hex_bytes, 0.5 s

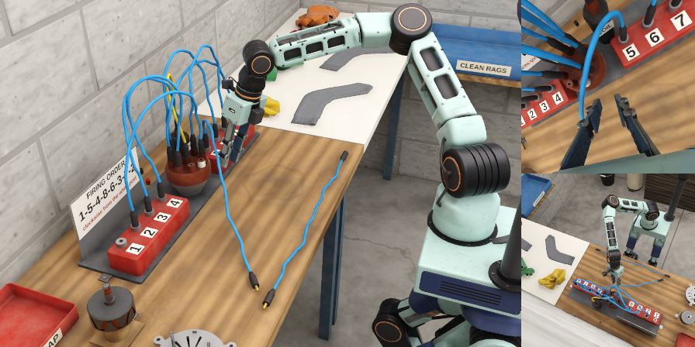R -96 803 1256, -29 96 1, 59 17 79, 31. Base. Camera 924, -1 56 83, 100 2 0

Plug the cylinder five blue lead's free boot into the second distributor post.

4E350179F82E43FA85C16800800800
